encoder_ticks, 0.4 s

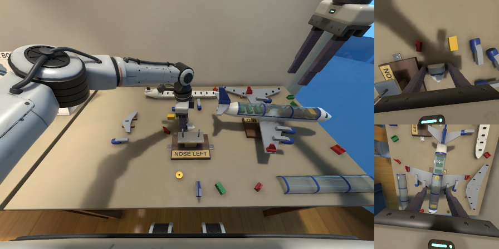R joints 128 42 -119 65 -64 100 -65, 531 -358 279, 0 1 -100, 99 -11 0, 65. L joints 97 2 -116 60 110 -72 -40, 546 16 14, -1 0 -100, 100 -6 -1, 72. Torso joints 268. Base. Head 0 49. Camera 148 0 474, 66 0 -75, 0 -100 0
3509,2524,693,2791,1320,3186,1306,65,3150,2069,725,2726,3302,1230,1588,72,268,0,0,2048,2047,2603

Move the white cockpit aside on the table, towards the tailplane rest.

3509,2524,693,2791,1320,3186,1306,65,3151,2069,725,2727,3302,1231,1589,49,268,0,0,2048,2046,2603
